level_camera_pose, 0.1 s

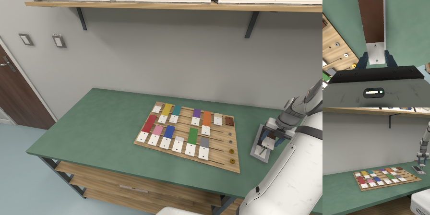R 552 588 427, 0 100 0, 78 1 -63, 49. Base. Camera 698, 0 65 76, 100 0 0
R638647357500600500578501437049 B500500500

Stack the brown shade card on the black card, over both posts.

R638647357500600500578501437038
